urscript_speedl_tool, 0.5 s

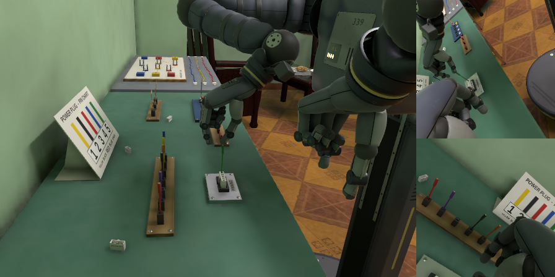R 29 267 622, -7 100 -1, -99 -7 -9, 4, tips 15 34 123, 15 63 126, 6 44 74, -10 40 66, -21 39 59. L 167 190 350, -1 100 0, 10 0 -99, 35, tips 15 -12 125, 15 -81 126, 6 -43 74, -10 -40 66, -21 -39 60. Base. Camera 383, 1 39 92, 100 -3 0

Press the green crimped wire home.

speedl(in_tool([0.002, 0.009, -0.021, 0.00, 0.00, 0.00]), a=5) # right
rq_move(224) # right
set_thumb([-0.001, -0.006, 0.002]) # right
set_index([0.000, 0.000, 0.000]) # right
set_middle([0.000, 0.000, 0.000]) # right
set_ring([0.000, 0.000, 0.000]) # right
set_little([0.000, 0.000, 0.000]) # right
speedl(in_tool([0.000, 0.000, 0.000, 0.00, 0.00, 0.00]), a=5) # left
rq_move(160) # left
set_thumb([0.000, 0.000, 0.000]) # left
set_index([0.000, 0.000, 0.000]) # left
set_middle([0.000, 0.000, 0.000]) # left
set_ring([0.000, 0.000, 0.000]) # left
set_little([0.000, 0.000, 0.000]) # left
set_base([0.000, 0.000, 0.000])
